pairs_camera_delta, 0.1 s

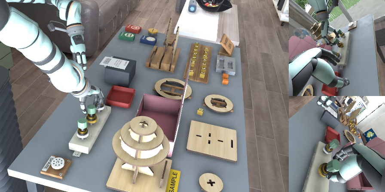R -181 41 996, -11 80 59, 64 -40 66, 35, tips 12 15 104, 20 63 105, 5 63 105. L -248 -114 1114, -10 80 59, -52 -55 66, 47, tips 13 -9 104, 20 -69 105, 5 -69 105. Camera 732, 10 -81 -58

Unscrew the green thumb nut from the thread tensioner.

R: position x=+2 y=+0 z=+0 rotation rx=-2.8 ry=+22.0 rz=+15.4 grip=+1 thumb thumb_x=+0 thumb_y=-1 thumb_z=+0 index index_x=+0 index_y=+0 index_z=+0 middle middle_x=+0 middle_y=+0 middle_z=+0 | L: position x=+0 y=+0 z=+1 rotation rx=-0.1 ry=+0.0 rz=+0.0 grip=+1 thumb thumb_x=+0 thumb_y=+0 thumb_z=+0 index index_x=+0 index_y=+0 index_z=+0 middle middle_x=+0 middle_y=+0 middle_z=+0
